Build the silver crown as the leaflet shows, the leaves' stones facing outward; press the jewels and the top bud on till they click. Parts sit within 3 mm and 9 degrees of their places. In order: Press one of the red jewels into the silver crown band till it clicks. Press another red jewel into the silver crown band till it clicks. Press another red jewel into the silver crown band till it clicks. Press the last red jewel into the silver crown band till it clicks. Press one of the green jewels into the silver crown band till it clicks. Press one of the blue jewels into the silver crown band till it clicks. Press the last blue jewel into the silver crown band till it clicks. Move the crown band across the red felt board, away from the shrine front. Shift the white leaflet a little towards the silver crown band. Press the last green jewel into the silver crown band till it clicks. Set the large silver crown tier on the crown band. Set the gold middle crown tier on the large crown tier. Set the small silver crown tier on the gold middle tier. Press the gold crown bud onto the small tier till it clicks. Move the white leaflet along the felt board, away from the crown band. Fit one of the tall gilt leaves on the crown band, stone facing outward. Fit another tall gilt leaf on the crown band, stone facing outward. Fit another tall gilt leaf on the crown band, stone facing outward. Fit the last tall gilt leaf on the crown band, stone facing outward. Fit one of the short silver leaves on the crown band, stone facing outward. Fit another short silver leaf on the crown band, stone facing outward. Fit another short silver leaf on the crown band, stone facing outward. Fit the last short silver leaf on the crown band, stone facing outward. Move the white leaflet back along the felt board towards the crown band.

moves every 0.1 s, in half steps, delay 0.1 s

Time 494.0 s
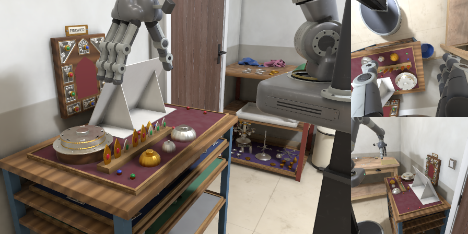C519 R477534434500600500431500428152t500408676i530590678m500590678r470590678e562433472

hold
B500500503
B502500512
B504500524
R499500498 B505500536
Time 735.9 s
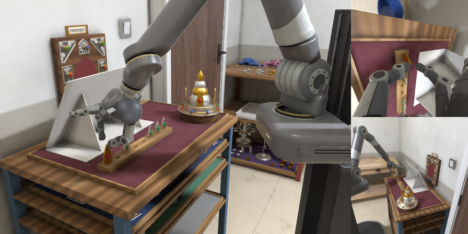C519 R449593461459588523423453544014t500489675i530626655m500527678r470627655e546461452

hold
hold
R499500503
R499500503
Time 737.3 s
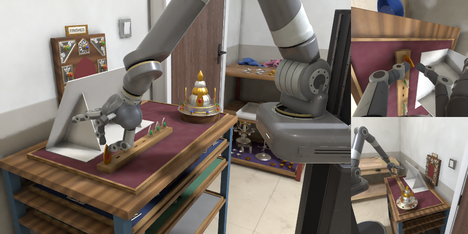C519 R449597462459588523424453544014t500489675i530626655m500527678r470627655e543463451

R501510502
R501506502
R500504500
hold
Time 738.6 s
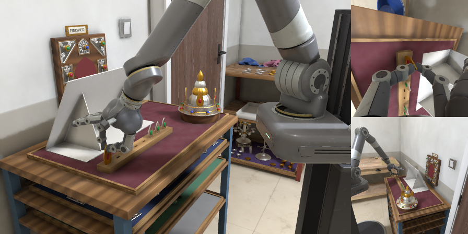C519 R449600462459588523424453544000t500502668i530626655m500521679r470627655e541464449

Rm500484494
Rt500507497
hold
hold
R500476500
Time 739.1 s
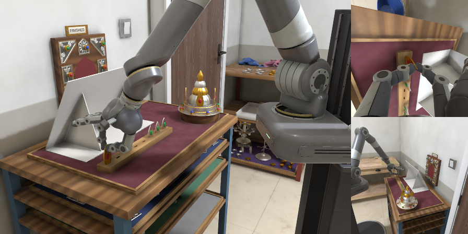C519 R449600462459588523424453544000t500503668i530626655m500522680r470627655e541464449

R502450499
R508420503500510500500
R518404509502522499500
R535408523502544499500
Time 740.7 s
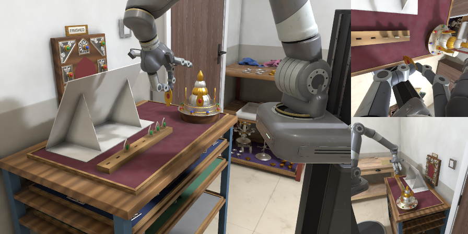C519 R492566515529588537555453569000t500503668i530626655m500522680r470627655e555456461

R565488595501576497500
R566488597501574497500
R568486596499574498500
R568486596500574500500
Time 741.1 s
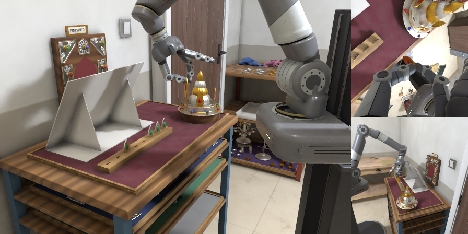C519 R508564535546588514584452527000t500503668i530626655m500522680r470627655e547460469

R569488598502574499500
R568488596501574497500
R570488595499574498500
R571488597500574500500
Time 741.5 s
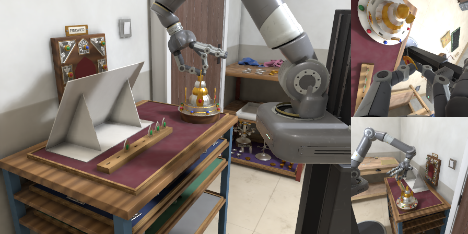C519 R523561556547587486584451476000t500503668i530626655m500522680r470627655e538466483

R572488596500574500500
R567490594500574500500
R557492592502574499500
R534502590502574499500
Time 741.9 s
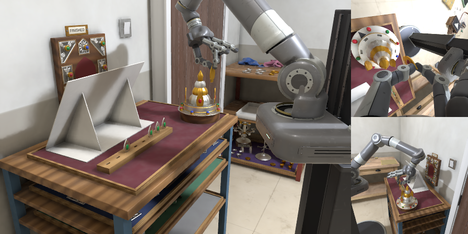C519 R538558577531587462556451433000t500503668i530626655m500522680r470627655e534477505

R506512588500572500500
R472530584501572502500
R448546578501568502500
R452566556501552502500
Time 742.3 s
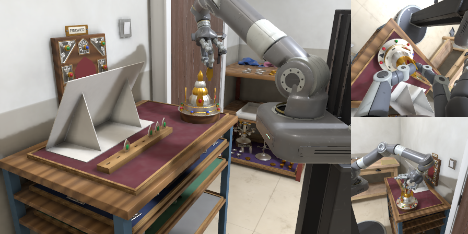C519 R536563597507587451511451413000t500503668i530626655m500522680r470627655e538493529

R467578533501532502500
R480570514503516501500
R490554502e482520500
R496528497
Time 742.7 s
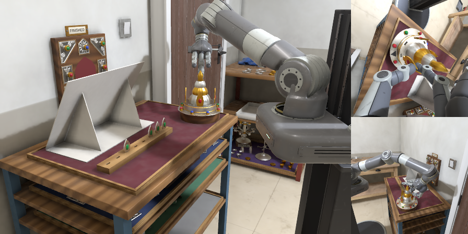C519 R530578604496587451491451413000t500503668i530626655m500522680r470627655e538509539

hold
hold
hold
hold
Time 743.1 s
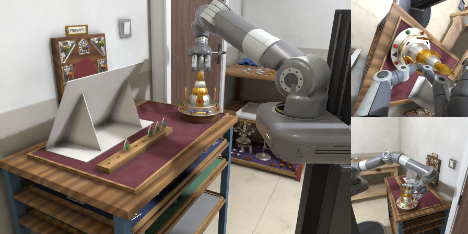C519 R530580604496587452492452413000t500503668i530626655m500522680r470627655e536509539

hold
R499500498
hold
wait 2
R499506498498500501500
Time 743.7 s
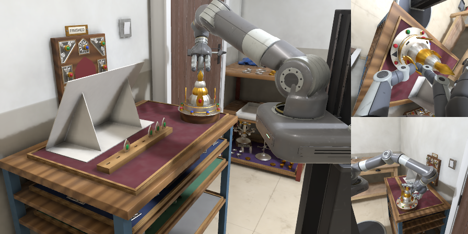C519 R529580603496588452492452413000t500503668i530626655m500522680r470627655e536509539

R498514496498498501500
R499516498497498499500
R499512498
R500510500
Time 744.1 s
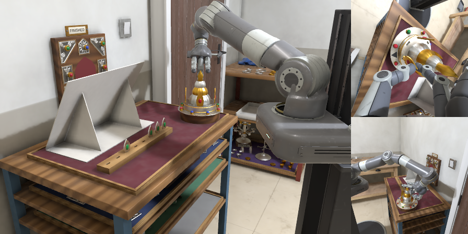C519 R529583603496587451493450413000t500503668i530626655m500522680r470627655e536510539

R500510500
R500512500
R500512500
R500512500
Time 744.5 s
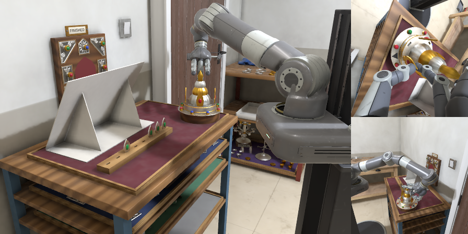C519 R529585603496587450492450414000t500503668i530626655m500522680r470627655e535512540

R500510500
hold
hold
Rt500488506m500503500
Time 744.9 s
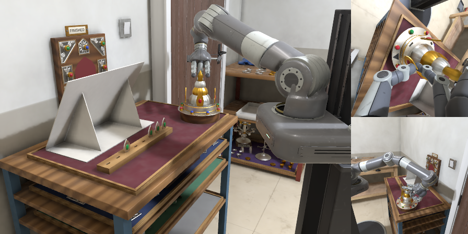C519 R529587603496587450492450414000t500503668i530626655m500522680r470627655e535513540

Rt500478510m500504500
Rt500472511m500505500
Rt500481508
Rt500499501m500501499
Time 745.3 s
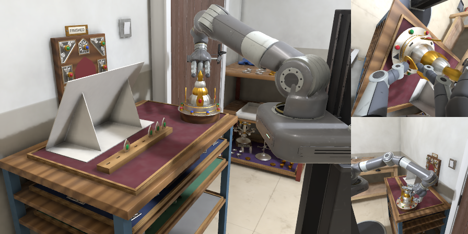C519 R529587603496587450493450414020t500483677i530626655m500526680r470627655e535513540

Rt500508497
Rt500510496
hold
hold
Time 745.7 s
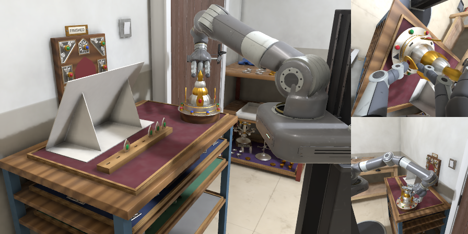C519 R529587603496587450492450414017t500486677i530626655m500526679r470627655e535513540

R502472499
R499440498500498500500
R492414493500484500500
R482406484500468500500
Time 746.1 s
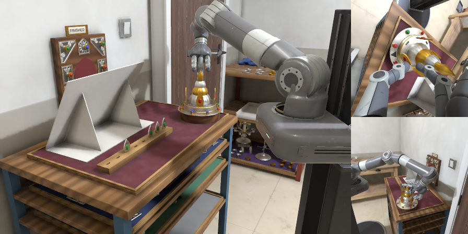C519 R529581603497587450493450414014t500489675i530626655m500526679r470627655e536510539

R469432477500448500500
R459468469500432500500
R452490465500426500500
R454494464499424498500
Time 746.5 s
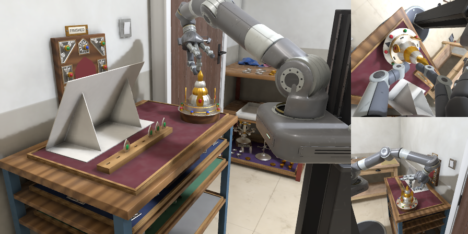C519 R522566597518587454532451419014t500489675i530626655m500526679r470627655e536502535

R456494463499424498500
R458496463500426500500
R458496463500426500500
R458494463500424500500
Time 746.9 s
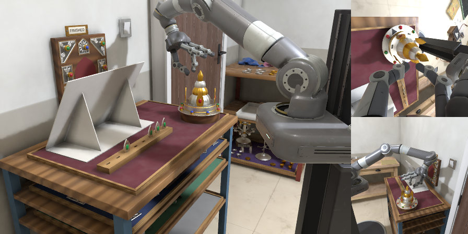C519 R513565590540587472572451450014t500489675i530626655m500526679r470627655e527496522

R458494463502424499500
R460494462503426501500
R460494462501426502500
R462494463500426500500e522442430
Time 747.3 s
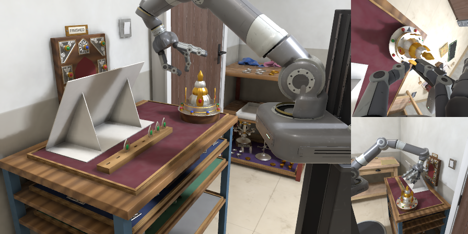C519 R504564582549587499587451499014t500489675i530626655m500526679r470627655e524486504

R467496458500426500500e534438433
R472494456501426502500e546438434
R479494452501426502500e561438438
R488494451500426500500e573438445
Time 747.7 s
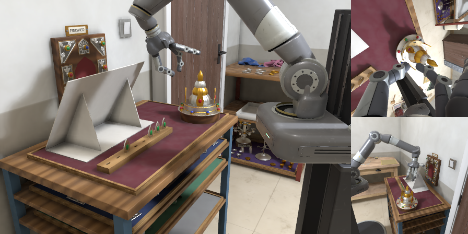C519 R497563573541588526573452548014t500489675i530626655m500526679r470627655e531472489

R493494448500426500500
R497494446501426502500
R497494448501426502500
R497494448498426501500
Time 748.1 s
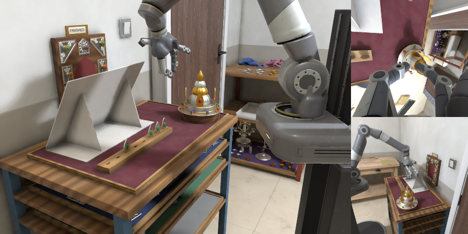C519 R495562563522588543540452578014t500489675i530626655m500526679r470627655e549459478

R496496449498426501500
R496496451498426501500
R498494450498426501500
R497494453500428500500
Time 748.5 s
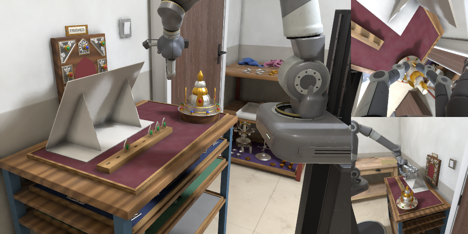C519 R493561550492588547484452586014t500489675i530626655m500526679r470627655e570452473

R497496457498434501500
R496496460497438499500
R497504466497444499500
R497520470498452501500
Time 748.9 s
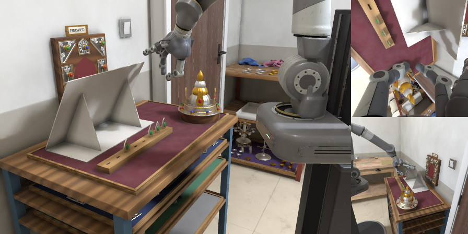C519 R492560540470588537443452567014t500489675i530626655m500526679r470627655e585450471

R497532475498458501500
R498540477497464499500
R499556485498478501500
R499572494498488501500
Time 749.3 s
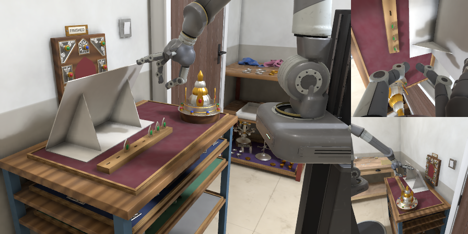C519 R491568534460588526425453547014t500489675i530626655m500526679r470627655e586450471

R499578498500494500500
R500566500500498500500
R502556499
R502552499
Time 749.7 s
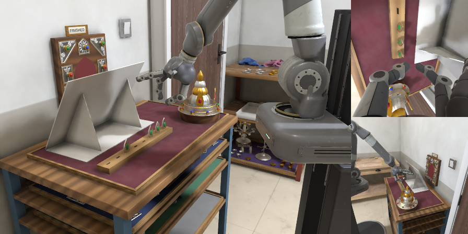C519 R491584534460588524423453544014t500489675i530626655m500526679r470627655e574451474

R500548500
R500536500
R499528498
R499526498
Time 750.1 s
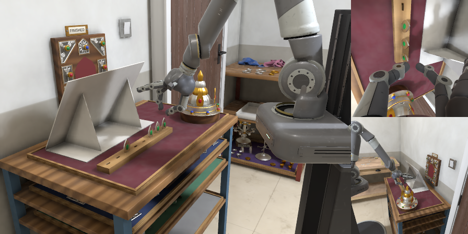C519 R491594534460588524423453544014t500489675i530626655m500526679r470627655e566454479

R500518500
hold
hold
hold
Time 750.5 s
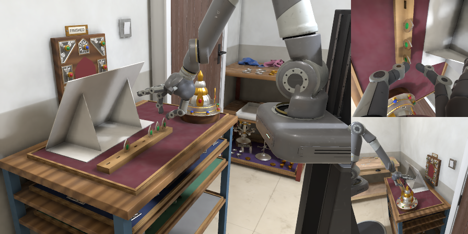C519 R491597534459588524424453544014t500489675i530626655m500526679r470627655e565455485

R500512500
R501522502
R499524503
R498520501
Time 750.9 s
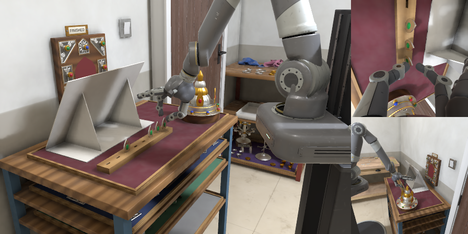C519 R491600534460588524423453544014t500489675i530626655m500526679r470627655e566456490

R499516498
R499514498
R500510500
R500506500
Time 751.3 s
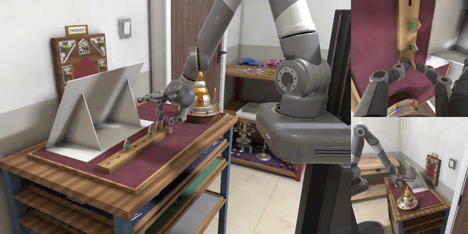C519 R491603534460588524423453544014t500489675i530626655m500526679r470627655e566458498

hold
hold
hold
Rt500515491m500490499
hold
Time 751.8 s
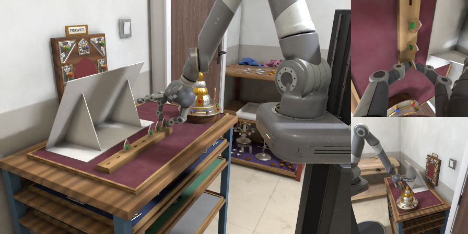C519 R491604534459588524424453544014t500489675i530626655m500526679r470627655e566458499

hold
Rt500508494m500494499
Rt500509495m500490498
Rt500510495m500488497
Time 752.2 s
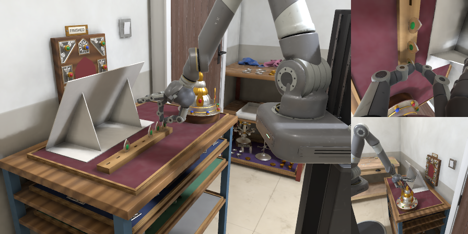C519 R491604534459588524424453544000t500501668i530626655m500521679r470627655e566458499

Rm500486496
Rt500507498m500485495
Rt500505499m500484494
hold
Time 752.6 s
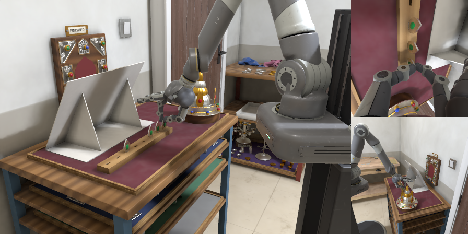C519 R491604534459588524424453544000t500504667i530626655m500522680r470627655e567458499

R500502500
hold
R500498500
R500486500
R500472500
R504466503
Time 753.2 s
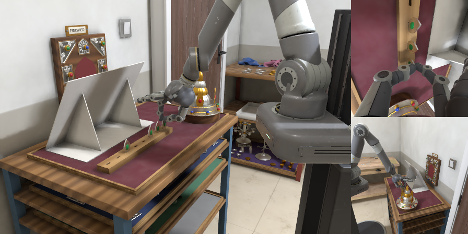C519 R491603534459588524424453544000t500504668i530626655m500522680r470627655e567458497

R507468505500502500500
R511472508
R512472507500502500500
R512474507500504500500
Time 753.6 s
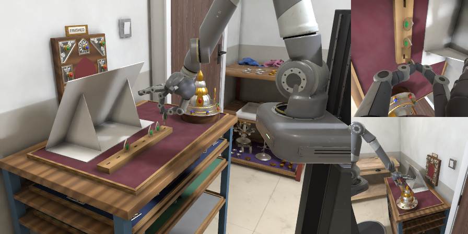C519 R492596535459588524424453545000t500504668i530626655m500522680r470627655e567454485

R513474509
R526468518500506500500
R555454536502512499500
R577446550502514499500
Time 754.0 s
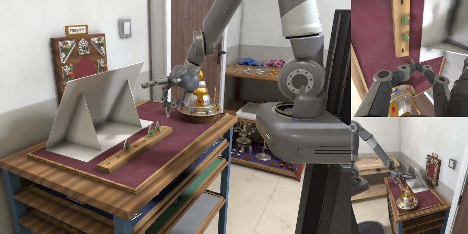C519 R496589538460588525426453547000t500504668i530626655m500522680r470627655e571452478

R582446556500516500500
R583448558500518500500
R583448558500518500500
R583446558502518499500
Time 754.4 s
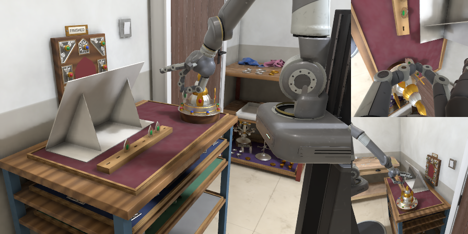C519 R511578548462588529431452554000t500504668i530626655m500522680r470627655e588450472

R583446558502518499500e537500471
R580466557502518499500e517500481
R576506552501516497500
R557536541499512498500
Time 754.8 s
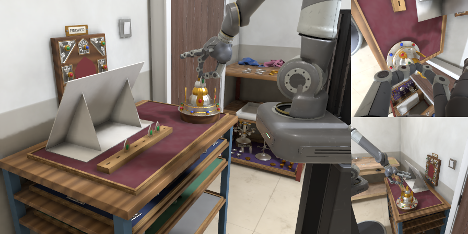C519 R530566560466587535440451563000t500504668i530626655m500522680r470627655e597450467

R528552522
R508556507502502499500
R501556502
R501550502
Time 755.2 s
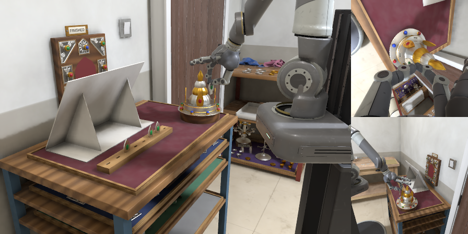C519 R540576567469588537444452567000t500504668i530626655m500522680r470627655e590450473

R503536501
R502518499
hold
hold
